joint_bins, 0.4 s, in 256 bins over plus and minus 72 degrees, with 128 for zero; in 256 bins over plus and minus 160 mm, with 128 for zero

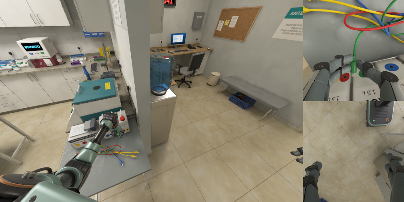R joints 16 93 108 -82 104 109, 395 -488 1302, 0 0 -100, 0 100 0, 126, tips 0 -75 146, 12 74 147, -12 74 147. L joints 14 23 79 21 -90 -77, 499 399 909, 5 2 -100, -30 95 0, 6, tips 0 13 144, 12 -8 145, -12 -11 146. Torso joints 883. Base. Head 15 40. Camera 135 21 1655, 74 20 -64, 26 -97 0

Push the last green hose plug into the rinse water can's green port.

128 128 128 128 128 128 255 128 128 128 128 128 128 128 128 128 129 128 120 129 131 153 0 128 127 127 128 128 128 128 128 128 128 128 128 128 128 128
